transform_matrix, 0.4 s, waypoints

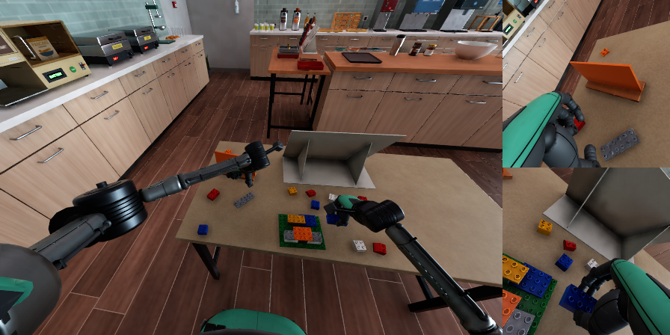R 458 -247 803, 0 0 -100, 100 -7 0, 25, tips 15 27 124, 25 66 126, 6 67 125, -10 43 56, -22 41 51. L 549 101 855, -1 -1 -100, -70 -71 1, 24, tips 16 -20 106, 16 -74 108, 6 -44 74, -10 -40 66, -21 -39 59. Base. Head 7 40. Camera 118 10 1351, 71 9 -70, 12 -99 -1
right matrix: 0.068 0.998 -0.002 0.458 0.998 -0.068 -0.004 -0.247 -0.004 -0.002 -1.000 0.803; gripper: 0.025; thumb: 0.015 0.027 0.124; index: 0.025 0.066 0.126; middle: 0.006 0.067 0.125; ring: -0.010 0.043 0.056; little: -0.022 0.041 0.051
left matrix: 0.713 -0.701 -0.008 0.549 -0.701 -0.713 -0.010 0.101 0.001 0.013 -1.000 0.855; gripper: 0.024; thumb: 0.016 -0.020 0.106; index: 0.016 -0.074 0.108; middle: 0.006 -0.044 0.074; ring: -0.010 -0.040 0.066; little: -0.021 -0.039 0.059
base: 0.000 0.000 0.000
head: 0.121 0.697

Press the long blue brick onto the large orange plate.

right matrix: -0.016 1.000 -0.002 0.418 1.000 0.016 -0.009 -0.159 -0.009 -0.002 -1.000 0.799; gripper: 0.010; thumb: 0.020 0.064 0.108; index: 0.021 0.046 0.119; middle: 0.005 0.049 0.117; little: -0.021 0.040 0.052
left matrix: 0.711 -0.703 -0.006 0.549 -0.703 -0.711 -0.009 0.100 0.002 0.011 -1.000 0.855; thumb: 0.016 -0.020 0.107; middle: 0.006 -0.044 0.075; ring: -0.010 -0.040 0.065; little: -0.021 -0.039 0.060
